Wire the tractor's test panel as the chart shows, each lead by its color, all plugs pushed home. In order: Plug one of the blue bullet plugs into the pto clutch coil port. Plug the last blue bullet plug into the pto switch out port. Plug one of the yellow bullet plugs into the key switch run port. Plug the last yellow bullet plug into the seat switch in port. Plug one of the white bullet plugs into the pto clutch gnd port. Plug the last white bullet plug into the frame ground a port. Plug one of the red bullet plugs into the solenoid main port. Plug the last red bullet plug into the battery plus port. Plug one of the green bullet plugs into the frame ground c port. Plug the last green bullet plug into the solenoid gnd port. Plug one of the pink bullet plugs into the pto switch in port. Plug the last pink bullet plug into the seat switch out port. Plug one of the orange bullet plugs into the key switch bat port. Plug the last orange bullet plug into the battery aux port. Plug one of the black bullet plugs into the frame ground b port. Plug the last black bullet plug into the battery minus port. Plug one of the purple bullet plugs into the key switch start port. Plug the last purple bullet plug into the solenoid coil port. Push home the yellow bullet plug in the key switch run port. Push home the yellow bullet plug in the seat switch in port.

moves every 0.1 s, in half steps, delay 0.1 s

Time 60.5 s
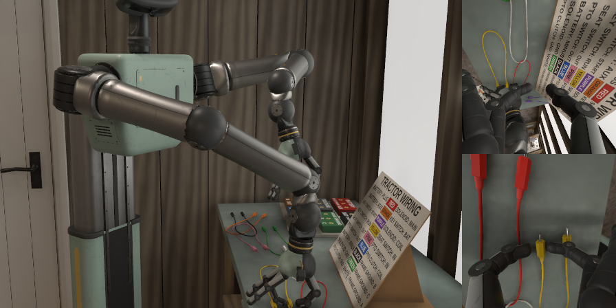C511 R537648540487599499401487497021t500480628i523603629m500519631r477602629e484537531 L552590596529593477596472509020t500520645i523399631m500482646r477404635e555502677

R492502499t500500501m500498500
Rt500504501m500495500
Rm500495500
Rm500495500
Rt500503501m500495500
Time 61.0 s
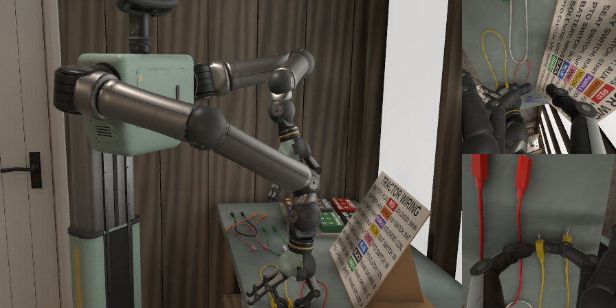C511 R537648540487599499401487497013t500483628i523603629m500514631r477602629e484537531 L552590596529593477596472509020t500520645i523399631m500482646r477404635e555502677

Rt500503501m500495500
Rt500503501m500497500
Rt500504501m500499500
Rt500501500i500499501m500496498
Rt500502498i500497503m500493496r500496504
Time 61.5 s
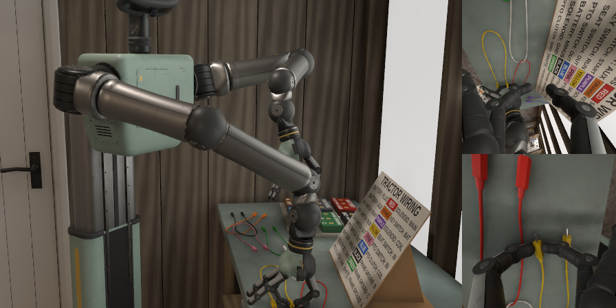C511 R537648540487599499401487497008t500485629i523602629m500511631r477602629e484537531 L552590596529593477596472509020t500520645i523399631m500482646r477404635e555502677

R492498499i500495504r500494505 L497498500500502500500
R492474499i500494505r500494505 L502494503500518500500
R494442499503500500500i500494505m500495498r500495504 L507490510500536500500
R498410504508502494500t500503499i500494505m500495497r500494504 L510488515498556501500
R496392512514506488500t500504499i500493505m500494497r500493505 L510486515496570501500
